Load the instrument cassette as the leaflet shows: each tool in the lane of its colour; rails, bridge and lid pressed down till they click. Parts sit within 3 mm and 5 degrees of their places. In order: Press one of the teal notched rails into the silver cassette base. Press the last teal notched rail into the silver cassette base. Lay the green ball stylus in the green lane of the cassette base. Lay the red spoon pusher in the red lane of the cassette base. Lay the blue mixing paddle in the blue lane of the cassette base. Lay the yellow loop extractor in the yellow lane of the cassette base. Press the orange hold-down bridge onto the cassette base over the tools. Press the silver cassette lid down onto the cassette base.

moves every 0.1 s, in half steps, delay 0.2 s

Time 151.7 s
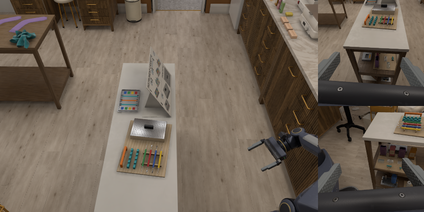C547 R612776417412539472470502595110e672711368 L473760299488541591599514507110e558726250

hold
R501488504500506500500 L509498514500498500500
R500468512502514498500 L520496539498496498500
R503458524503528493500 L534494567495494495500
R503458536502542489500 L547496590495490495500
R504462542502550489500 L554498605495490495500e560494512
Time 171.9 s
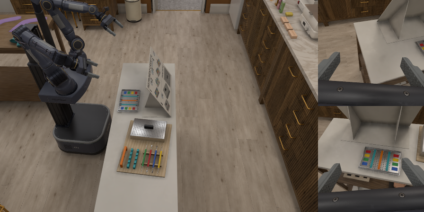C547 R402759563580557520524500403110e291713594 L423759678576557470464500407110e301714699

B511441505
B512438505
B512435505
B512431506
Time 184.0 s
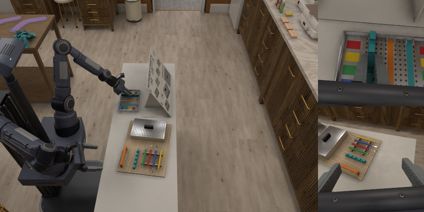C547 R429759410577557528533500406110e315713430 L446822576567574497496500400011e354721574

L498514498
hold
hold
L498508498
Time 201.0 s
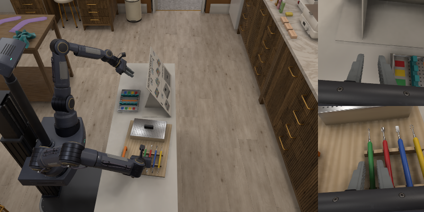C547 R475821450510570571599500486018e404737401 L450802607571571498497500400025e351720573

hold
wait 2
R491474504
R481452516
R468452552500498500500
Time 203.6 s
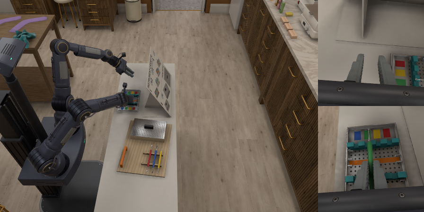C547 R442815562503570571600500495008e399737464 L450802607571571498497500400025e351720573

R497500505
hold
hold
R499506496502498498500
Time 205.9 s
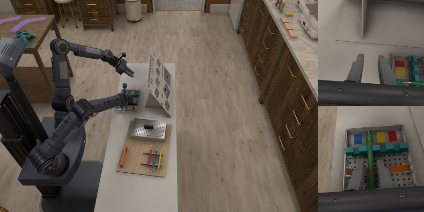C547 R441822568503569572600499496022e401742468 L450802607571571498497500400025e351720573

R510450441
R524460409500502500500
R531472390
R533478383500502500500
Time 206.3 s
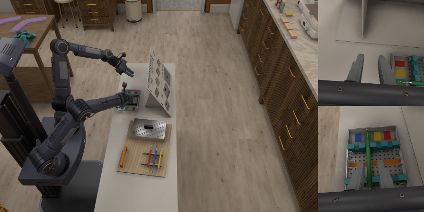C547 R443813559504569573600499496022e400736462 L450802607571571498497500400025e351720573

R535484381
R533488383498502500500
R534490379
R534492379500502500500
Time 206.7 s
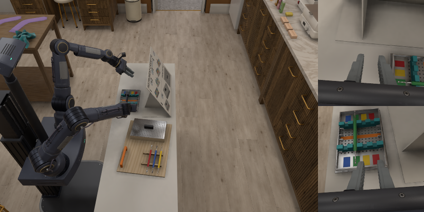C547 R450809534505569573600499494022e401730444 L450802607571571498497500400025e351720573

R535494381500502502500
R536494378
R535494383500502500500
R535496383500504500500
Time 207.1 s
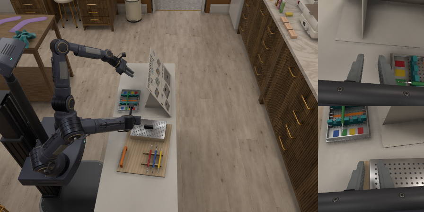C547 R457808511506569572600500492022e400727428 L450802607571571498497500400025e351720573

R535496381
R537496380498502500500
R536498385498502500500
R535500383500502500500
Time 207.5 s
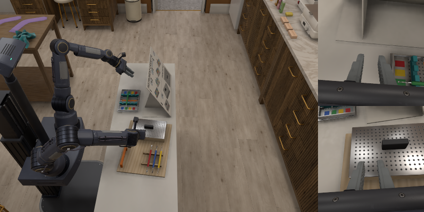C547 R466807482507569572599500490022e399727415 L450802607571571498497500400025e351720573

R537500380500504500500
R534500385
R533500391500502500500
R529500404500502500500
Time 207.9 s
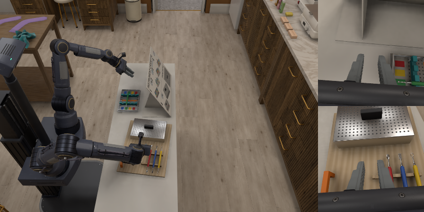C547 R474807460509569572599500488022e399730407 L450802607571571498497500400025e351720573

R520500430
R512500457
R504500479
hold
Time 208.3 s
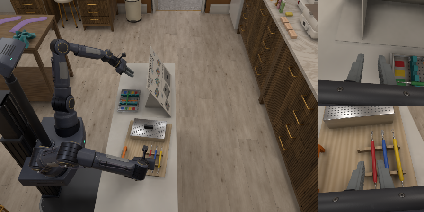C547 R480807438509569571599500487022e402735400 L450802606571571498497500400025e351720573

hold
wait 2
R501510514
R504524530
R504534542502500500500
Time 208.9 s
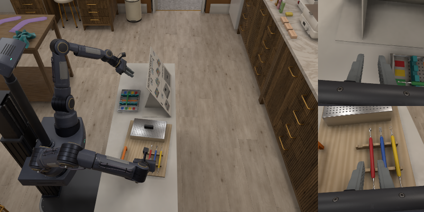C547 R481807437509569571599500487022e403736400 L450802607571571498497500400025e351720573

R505536544
R503536536502502500500
R501536526
R499530515
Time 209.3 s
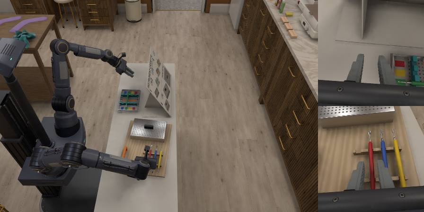C547 R482813443510569572599500487022e406739402 L450802607571571498497500400025e351720573

R499522506
hold
R498502500
hold
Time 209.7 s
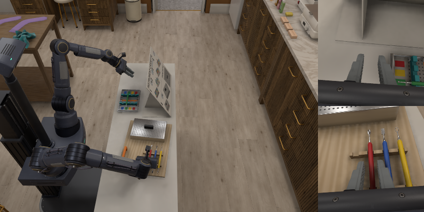C547 R482821449510568572599500486022e408741403 L450802607571571498497500400025e351720573

hold
R498498498500500500478
hold
hold
hold
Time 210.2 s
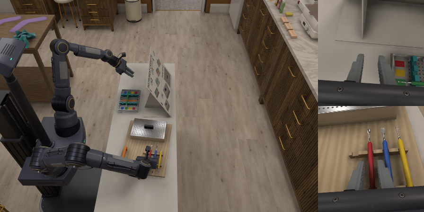C547 R482821449510568572599500486022e409742403 L450802607571571498497500400025e351720573

hold
hold
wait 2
R498470500
R496440509
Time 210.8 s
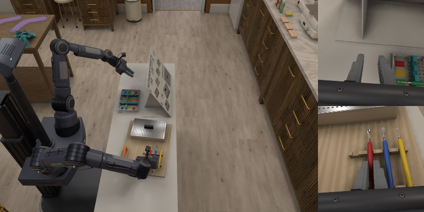C547 R482821449510568572599500486008e409742403 L450802607571571498497500400025e351720573

R489422537500498498500
R481422567
R475438597500498500500
R472462612500496500500
